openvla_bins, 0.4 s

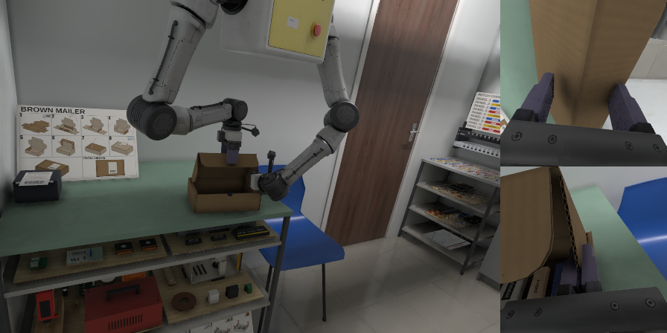R 20 41 1154, -36 -15 92, 93 0 36, 2. L -78 -36 1097, -12 95 30, 33 32 -89, 70. Base. Camera 1332, 13 -94 -31

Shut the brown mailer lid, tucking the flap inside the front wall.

128 128 128 128 128 128 0 125 135 136 143 129 134 128 128 128 128
